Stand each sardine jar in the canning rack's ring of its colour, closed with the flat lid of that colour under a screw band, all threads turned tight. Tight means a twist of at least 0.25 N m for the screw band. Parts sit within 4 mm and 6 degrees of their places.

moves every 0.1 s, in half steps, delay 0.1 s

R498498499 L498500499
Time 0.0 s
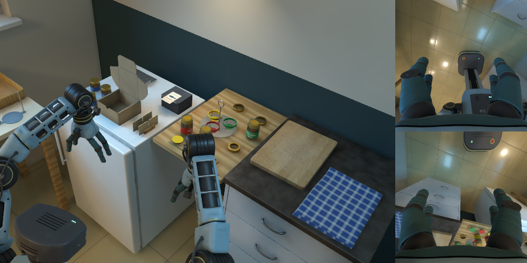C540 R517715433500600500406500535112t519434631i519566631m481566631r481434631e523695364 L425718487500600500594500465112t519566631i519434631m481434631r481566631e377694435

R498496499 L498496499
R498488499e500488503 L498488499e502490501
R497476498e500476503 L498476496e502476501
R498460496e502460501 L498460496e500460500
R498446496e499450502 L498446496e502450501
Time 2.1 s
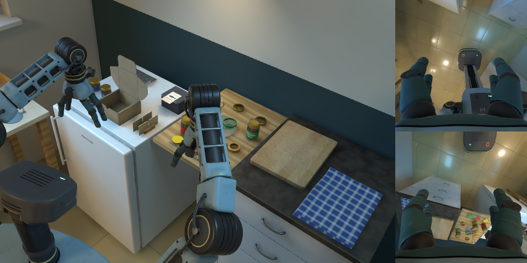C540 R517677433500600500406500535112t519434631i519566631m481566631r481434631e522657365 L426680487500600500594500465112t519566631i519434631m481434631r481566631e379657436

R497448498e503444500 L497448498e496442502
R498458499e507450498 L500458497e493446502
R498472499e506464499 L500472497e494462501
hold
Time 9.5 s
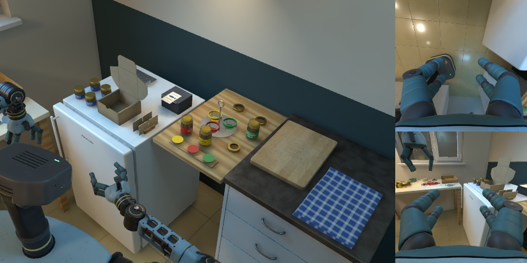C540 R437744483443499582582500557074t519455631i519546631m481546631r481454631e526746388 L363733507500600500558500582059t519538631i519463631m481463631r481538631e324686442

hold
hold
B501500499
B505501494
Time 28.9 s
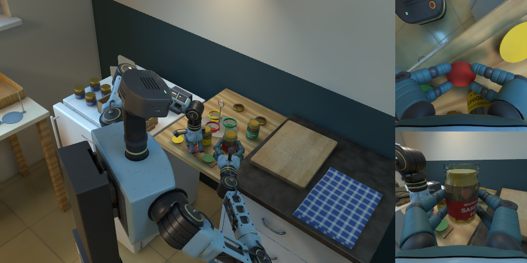C540 R551745528509500600600500491050t519468630i519534631m481534631r481468631e559745397 L517782560501600500472500596027t519522610i519478610m481477610r481523610e446698570

hold
hold
hold
L498484496
L500464497
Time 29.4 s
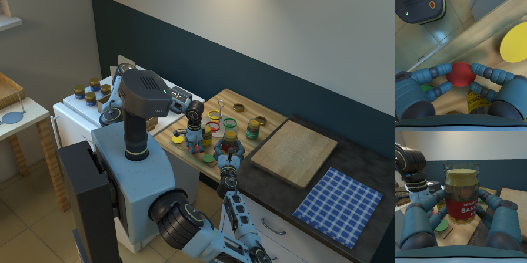C540 R551745528509500600600500491050t519468630i519534631m481534631r481468631e559745397 L517782560501600500472500596026t519521609i519479609m481477609r481523609e446698570

L500428497
L500396497499498502500
L500366497
L501350496e485460494
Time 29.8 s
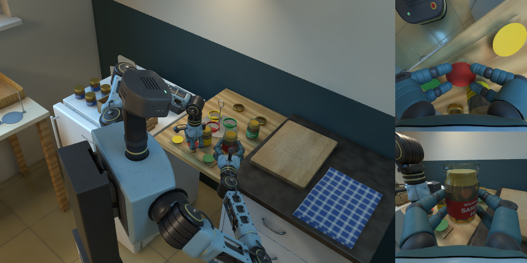C540 R551745528509500600600500491050t519468630i519534631m481534631r481468631e559745397 L517774560501600500472500596026t519521609i519479609m481477609r481523609e444697570

L506346489500512503500
L513352482502532501500
L526366472502564501500
L539384462502594501500
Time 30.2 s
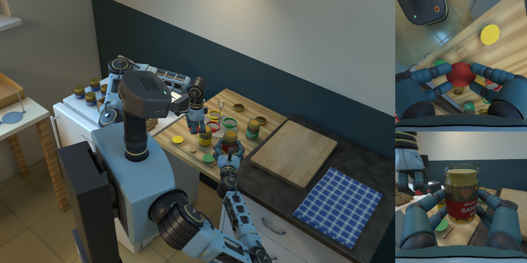C540 R551745528509500600600500491050t519468630i519534631m481534631r481468631e559746397 L518751559501600500476500597026t519521609i519479609m481477609r481523609e442691569

L552404451500616503500
L562422441499626502500
L568440433499630502500e585462484
L574454428500630500500e588466479
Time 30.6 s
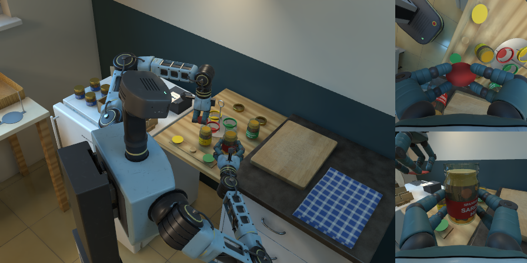C540 R551745528509500600600500491050t519468630i519534631m481534631r481468631e559746397 L525735553500600500530500596026t519521609i519479609m481477609r481523609e450684568

L577464425500630500500e592470474
L581470423498630499500e596478470
L582476421498630499500e597484465
L582482421500626497500
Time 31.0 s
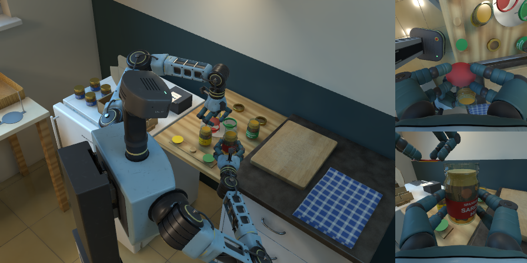C540 R551745528509500600600500491050t519468630i519534631m481534631r481468631e559746397 L536729543499600500584501554026t519521609i519479609m481477609r481523609e464679564

L573494430500600497500
L560506440500570497500
L540516460500538497500
L520522477
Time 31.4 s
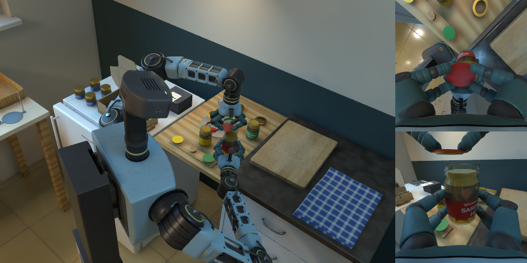C540 R551745527509500600600500491050t519468630i519534631m481534631r481468631e559745397 L548727532499600500600501499026t519521609i519479609m481477609r481523609e477678559

L507518490
L501512496500502500500
L498504499
L498500499500500500500
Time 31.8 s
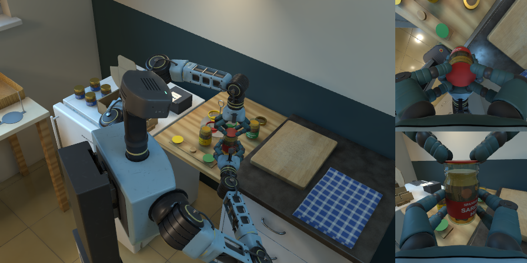C540 R551745527509500600600500491050t519468630i519534631m481534631r481468631e559745397 L551730529500600500600500491026t519521609i519479609m481477609r481523609e480679558

hold
hold
Lt500499501i500502501m500505500r500496500
Lt500507511i500492512m500495512r500506512
Lt500524520i500474522m500475521r500524521
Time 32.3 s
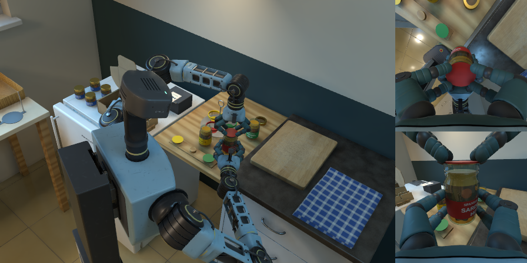C540 R551745527509500600600500491050t519468630i519534631m481534631r481468631e559745397 L551730529500600500600500491026t519521610i519479610m481477610r481523610e480680558

Lt500541520i500462521m500462520r500537520
Rt500540481i500443463m500442463r500555464 Li500464513m500463514r500533512
hold
Lt500506500i500490500r500509500
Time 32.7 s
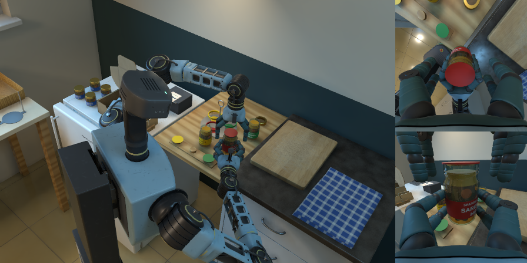C540 R551745527509500600600500491049t518468630i519534631m481534631r481468631e559745397 L551730529500600500600500491101t519560632i519443632m481444632r481557632e481680557

Lt500505499i500493499m500493499r500507499
hold
L497490498t500489500i500511500m500511500r500489500
L497474498500498500500i500512500m500512500r500488500
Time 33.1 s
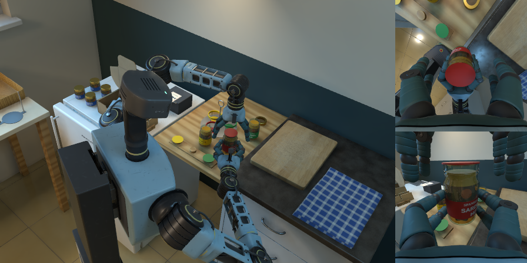C540 R551745527509500600600500491049t518468630i519534631m481534631r481468631e559745397 L551730529500600500600500491112t519565631i519435631m481436631r481565631e480680558

L500454503500488500500t500488500i500511500m500511500
L503438512500472500500t500489499i500510499m500510499r500491499
L509436534500452500500t500489500i500510500m500510500r500490500
L516450562501436498500t500490500i500511500m500511500r500489500
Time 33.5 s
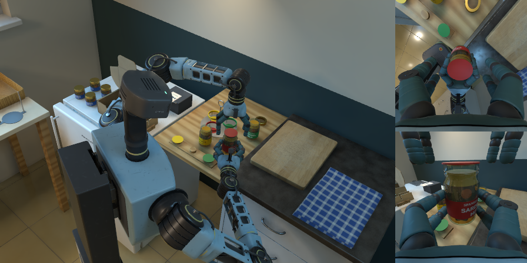C540 R551745527509500600600500491049t518468630i519534631m481534631r481468631e559745397 L552724530500600500600500499082t519548631i519450631m481450631r481551631e480678557

L526474592503416500500t500495500i500504500m500504500r500496500
L534504621502398501500t500497500i500504500m500504500r500496500
L538532636502386501500t500499500i500501500m500501500r500499500
L537562641502380501500t500495500i500507500m500507500r500493500
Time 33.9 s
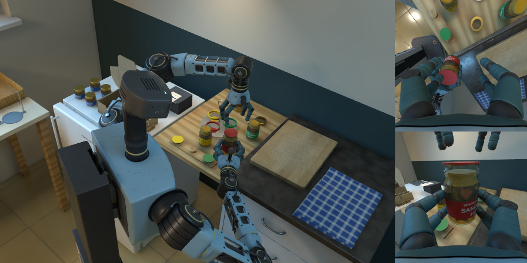C540 R551745527509500600600500491049t518468630i519534631m481534631r481468631e559745397 L556720544500600500590500543068t519541631i519457631m481457631r481543631e481676556

L532590627503384500500t500499500i500503500m500502500r500497500
L526618605503394500500t500497500i500504500m500504500r500496500e530548497
L518640576504406498500t500502500i500499500m500499500r500500499
L511656548504418498500
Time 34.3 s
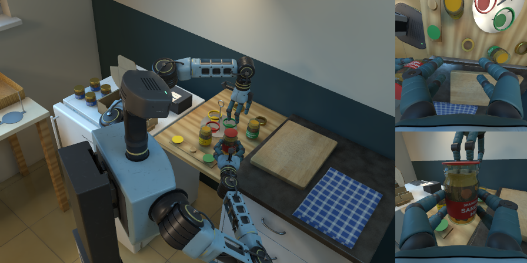C540 R551745528509500600600500491049t518468630i519534631m481534631r481468631e559745397 L562734564499600499550501587061t519538631i519461631m481461631r481540631e485682555

L505662524504426498500r500501500
L501662508503432500500
L498646499501442498500
L497620498501456498500
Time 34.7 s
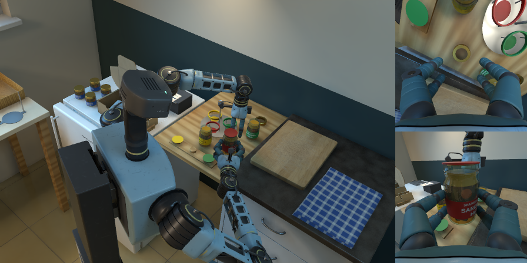C540 R551745528509500600600500491049t518468630i519534631m481534631r481468631e559745397 L563758568499600500512500599064t519540631i519460631m481460631r481540631e488691556

L497588498501470498500
L497560498
L497538498
hold
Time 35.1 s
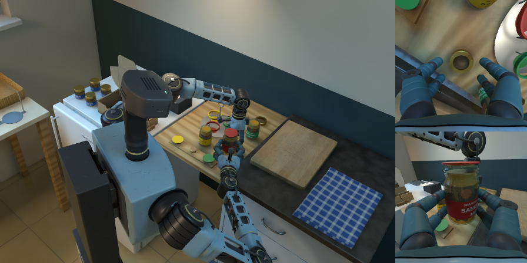C540 R551745528509500600600500491049t518468630i519534631m481534631r481468631e559745397 L563772568499600500495500600064t519540631i519460631m481460631r481540631e489699556

hold
hold
hold
L498498496500498500500
hold
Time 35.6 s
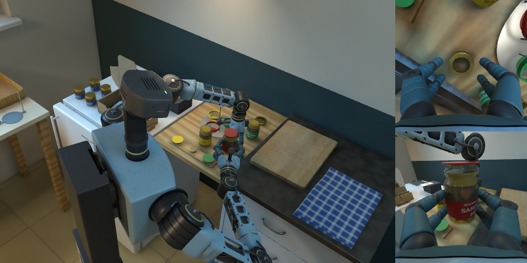C540 R551745528509500600600500491049t518468630i519534631m481534631r481468631e559745397 L563774568499600500495500600064t519540631i519460631m481460631r481540631e489700556

hold
hold
L498514499
L500530500
L500542500
